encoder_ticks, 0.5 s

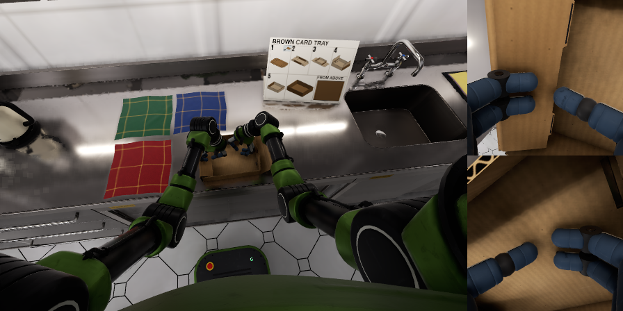R joints -1 19 66 46 -73 113, 588 -111 6, -10 16 -98, -47 -88 -10, 12, tips 0 -15 130, 12 14 130, -12 14 130. L joints -22 20 74 20 -86 112, 553 33 40, 0 32 -95, 1 -95 -32, 14, tips 0 16 129, 12 -15 131, -12 -15 131. Torso joints 785. Base. Camera 97 -10 873, 48 -7 -88, -15 -99 0
2033,2267,2797,2570,1220,3334,12,0,-15,130,12,14,130,-12,14,130,1796,2277,2889,2272,1074,3327,14,0,16,129,12,-15,131,-12,-15,131,785,0,0,2048

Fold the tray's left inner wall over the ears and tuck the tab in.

2037,2269,2782,2576,1224,3326,20,0,-15,130,12,27,137,-12,14,130,1815,2268,2904,2290,1065,3310,17,0,16,129,12,-17,133,-12,-17,133,785,0,0,2048
